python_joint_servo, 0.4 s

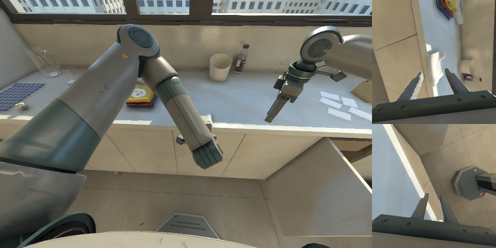R joints 102 55 -89 113 101 -98 -1, 538 -304 162, 0 0 -100, -87 49 0, 36. L joints 105 -5 -123 132 44 -102 57, 531 -25 63, 84 4 -55, 55 3 84, 73. Torso joints 668. Base. Head 6 48. Camera 134 6 522, 67 7 -74, 10 -99 0
right.servo_j([1.786, 0.960, -1.545, 1.980, 1.761, -1.705, -0.020])
right.gripper.move(0.036)
left.servo_j([1.826, -0.080, -2.138, 2.303, 0.762, -1.785, 0.989])
left.gripper.move(0.073)
torso.move(0.668)
base.move(0.000, 0.000, 0.000)
head.move(0.100, 0.829)

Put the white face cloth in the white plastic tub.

left.servo_j([1.778, -0.090, -2.224, 2.239, 0.677, -1.750, 0.999])
